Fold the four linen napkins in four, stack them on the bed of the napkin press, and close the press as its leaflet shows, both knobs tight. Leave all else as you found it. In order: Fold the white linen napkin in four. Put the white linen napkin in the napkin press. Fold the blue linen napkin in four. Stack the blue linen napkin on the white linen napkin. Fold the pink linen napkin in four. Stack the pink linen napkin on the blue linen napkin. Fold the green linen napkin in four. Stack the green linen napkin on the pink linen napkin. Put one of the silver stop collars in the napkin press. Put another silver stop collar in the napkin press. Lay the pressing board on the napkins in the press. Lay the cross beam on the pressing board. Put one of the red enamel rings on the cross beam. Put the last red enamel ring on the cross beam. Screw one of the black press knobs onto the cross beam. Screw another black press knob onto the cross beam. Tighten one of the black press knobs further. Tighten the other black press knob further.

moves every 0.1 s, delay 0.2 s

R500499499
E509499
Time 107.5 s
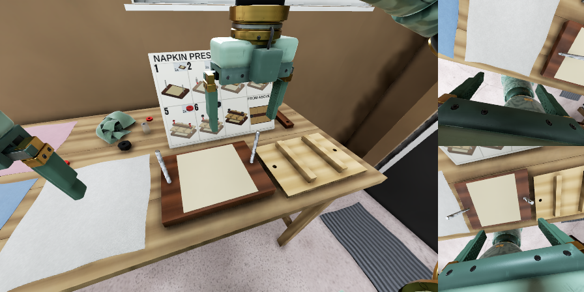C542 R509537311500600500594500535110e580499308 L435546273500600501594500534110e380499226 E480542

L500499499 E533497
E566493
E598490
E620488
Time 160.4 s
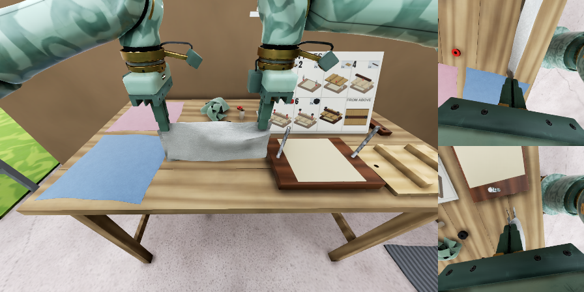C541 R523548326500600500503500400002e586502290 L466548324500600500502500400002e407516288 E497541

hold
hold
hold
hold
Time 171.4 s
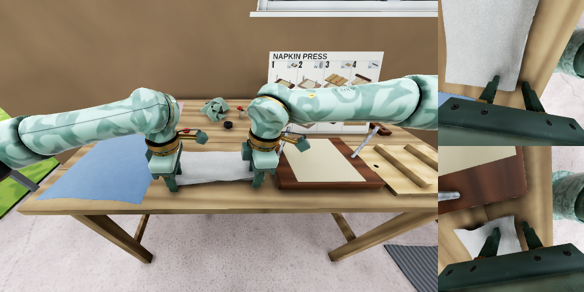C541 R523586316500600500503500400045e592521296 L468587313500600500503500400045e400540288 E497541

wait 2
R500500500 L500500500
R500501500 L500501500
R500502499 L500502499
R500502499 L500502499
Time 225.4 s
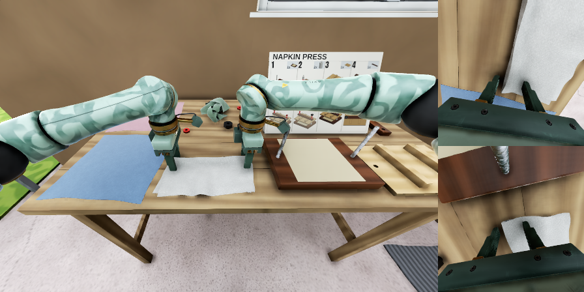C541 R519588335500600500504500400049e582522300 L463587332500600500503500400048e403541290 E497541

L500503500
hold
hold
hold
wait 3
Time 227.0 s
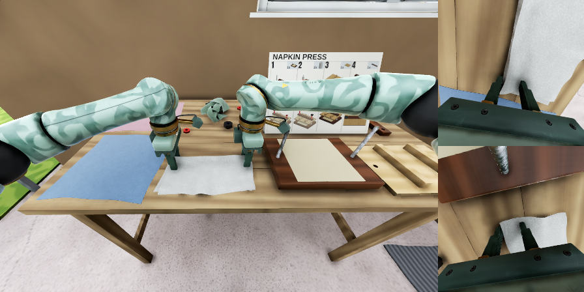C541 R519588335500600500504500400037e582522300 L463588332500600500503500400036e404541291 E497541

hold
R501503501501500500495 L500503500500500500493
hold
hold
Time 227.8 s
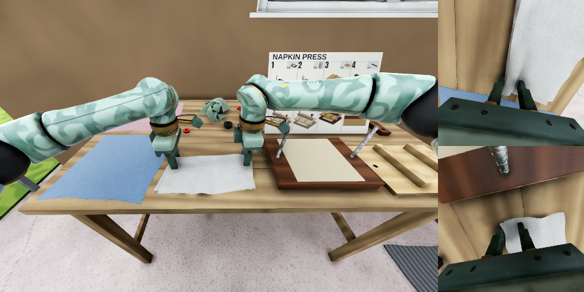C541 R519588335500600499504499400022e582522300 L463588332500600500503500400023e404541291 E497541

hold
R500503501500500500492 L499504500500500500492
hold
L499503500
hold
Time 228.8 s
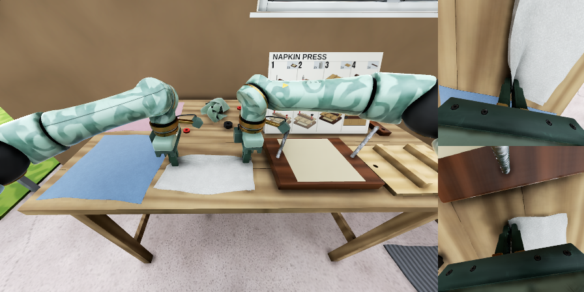C541 R519588335500600500504500400002e582522300 L463588332500600500503500400004e403541291 E497541

hold
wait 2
R500497498 L499497500
R501489496 L499489499500499500500
R501478494 L500479497
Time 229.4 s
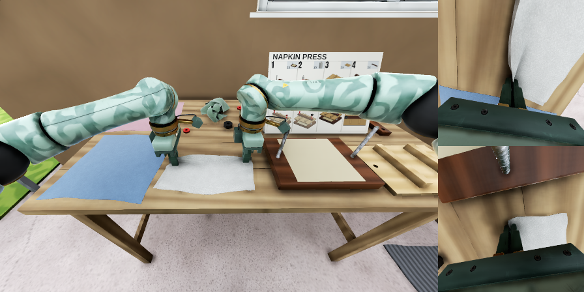C541 R519587334500600500504500400002e582522300 L463587332500600500503500400002e403541290 E497541

R500471492500501500500 L501472494
R501469492 L501469493
R501469492500501500500 L501469492500501501500
R502469491500501500500 L502470491
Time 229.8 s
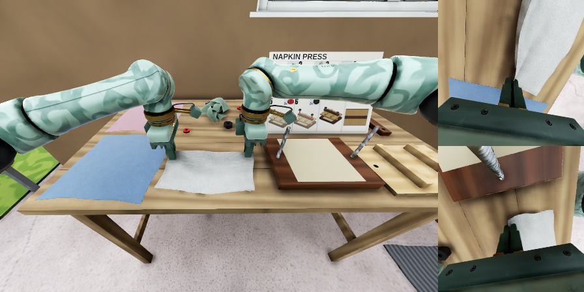C541 R519576332500600500504500400002e584516297 L463576330500600500504500400002e403533290 E497541

R502470490500502500500 L503470490500501500500
R502472488 L503471492500502500500
R503473487500503499500 L503473496500503500500
R506475485500509500500 L506475503500508500500
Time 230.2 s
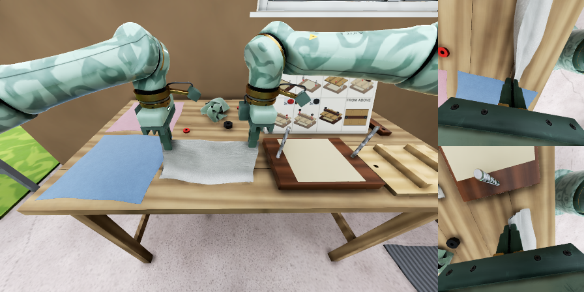C541 R520562327500600500501500400002e585508294 L464563326499600501501501400002e403522288 E497541

R507477481499514500500 L509477509500514500500
R507484480499516500500 L512483512500517499500
R505491481500516500500 L512491513501516498500
R502495482500516499500 L512496514501516497500
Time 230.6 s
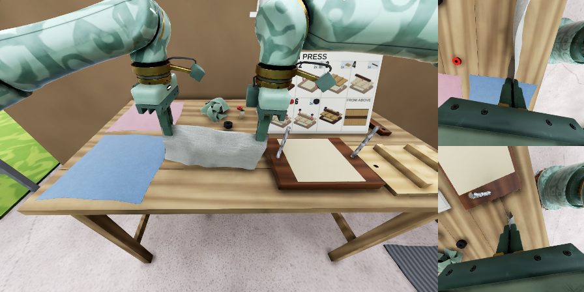C541 R523553320500600500483500401002e589504290 L467553329500600500483500401002e409518290 E497541

R501498483500516499500 L513498514501516496500
R501499483500516500500 L514499514502516496500
R501499484500516500500 L514500514502516496500e516515508
R501499485499516500500 L515499513502516496500e518515508
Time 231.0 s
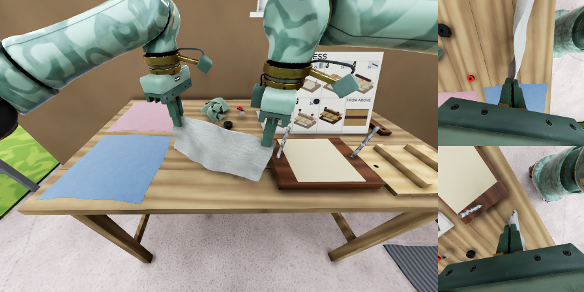C541 R524552312500600501459501409002e592503288 L473552336505600501459503409002e416521293 E497541

R501499486499516500500 L515499512502516496500
R500499487500516500500 L516499511502516495500
R499499487500516500500 L516499510503515495500
R497499487500516500500 L517499510504515495500
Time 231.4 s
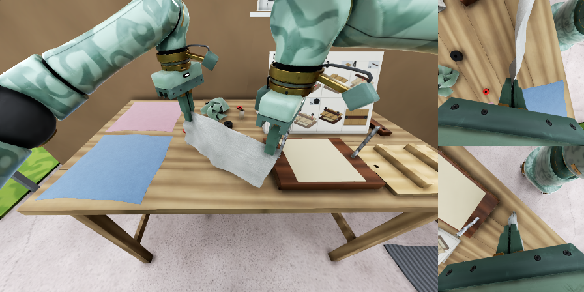C541 R524551306500600500438500422002e594503287 L480551341512599500438508422002e424527296 E497541

R496499488500516500500 L519499510504515495500
R495499488500515500500 L520498509504515495500
R494499489500515500500 L520498508504515495500
R494499490500516500500 L521499507504516495500
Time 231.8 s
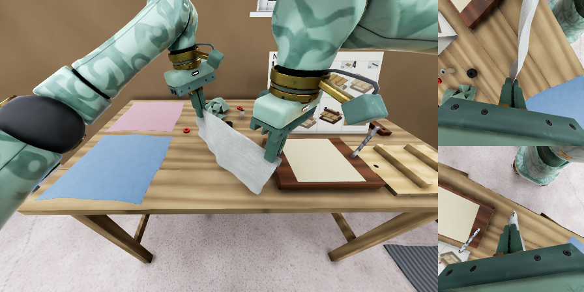C541 R523551301500600500421500439002e594504287 L488551346520598502423517439002e433530298 E497541

R495499492500516500500 L522500506504516495500
R496500493500516500500 L523499505505515496500
R496500493500516500500 L524499504505515496500
R496500494500516500500 L525500503505515496500
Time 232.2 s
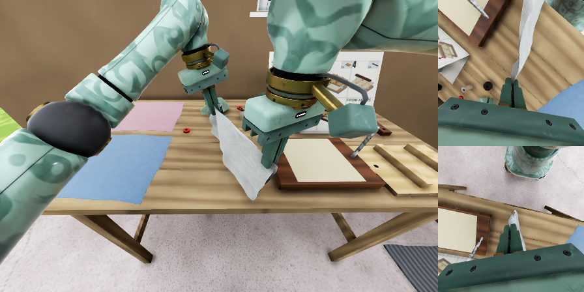C541 R521551298500600500410500457002e592504288 L497551349526596501413524458002e440532298 E497541

R496500495500516500500 L526500503505515495500
R496501496500516500500 L526500503505515495500
R496501496500515500500 L527500503506515496500
R497501497500512500500 L523500502505512497500
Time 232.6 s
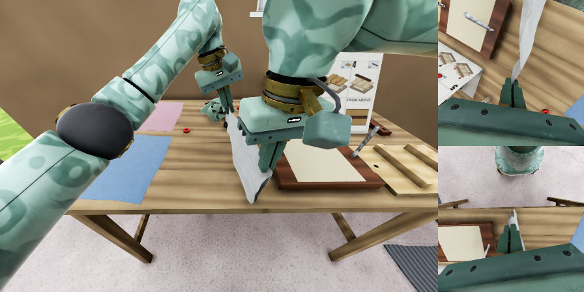C541 R519551295500600500401500484002e591504289 L509552351534594501407533484002e454532297 E497541

R498500498500509500500 L516500500504508497500
R498500499500505500500 L508499500502504498500
R499499500 L502499500
hold
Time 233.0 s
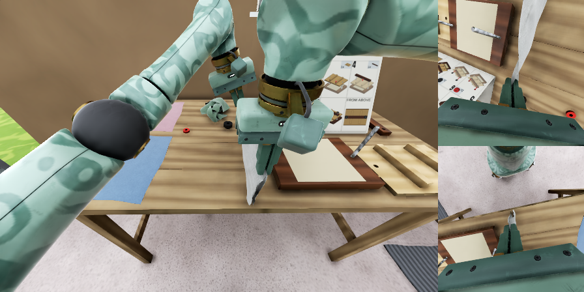C541 R517552295500600500400500498002e590505290 L517552351537593501407537498002e460530295 E497541

hold
R500500499
hold
hold
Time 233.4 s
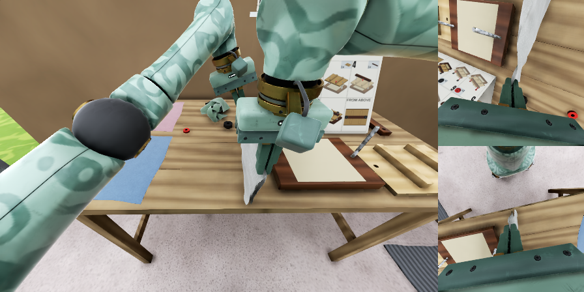C541 R518552295500600500400500498002e590505290 L517552351537593501407537498002e460529295 E497541

hold
hold
hold
hold
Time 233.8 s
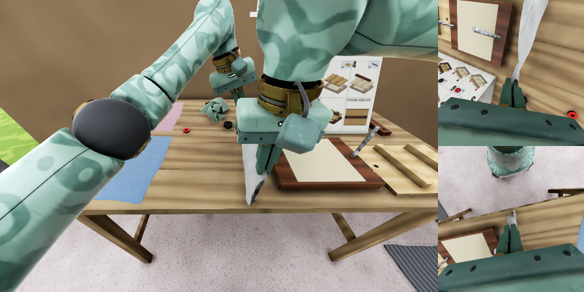C541 R518552295500600500400500498002e590505290 L517552351537593501407537498002e460529295 E497541

hold
hold
hold
hold
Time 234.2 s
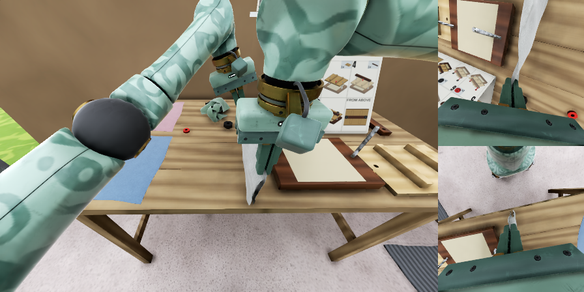C541 R518552295500600500400500498002e590505290 L517552351537593501407537498002e460529295 E497541

hold
hold
R497503498500501498500 L497503498500501499500
R494508497500501497500 L494507497500501498500
R490512497500500495500 L489512497500500497500
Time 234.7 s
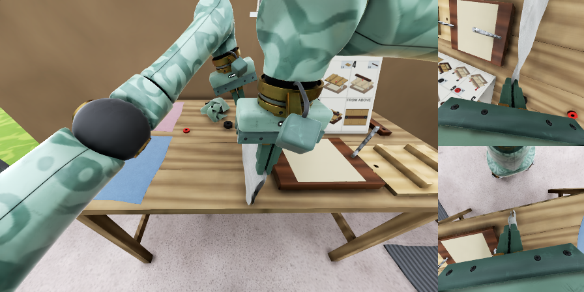C541 R517552295500600500400500498002e590505290 L517552351537593501407537498002e460529295 E497541

R488515496500500493500 L487515496500500496500
R487516496501500493500 L486516495500501496500
R486516497501500493500 L485516496500501496500
R486516498500500493500 L485515497500500495500
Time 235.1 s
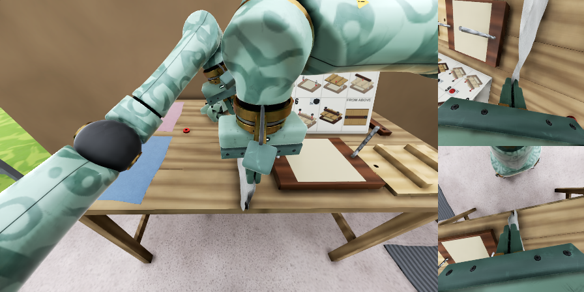C541 R512559293510599500401510499002e579504294 L511559350543590501410543499002e449543297 E497541

R485515499500500493500 L485515499499500495500
R485515499500500492500 L485515499499500496500
R484515499500500492500 L485515499500500496500
R484514499501500492500 L484514499500500495500
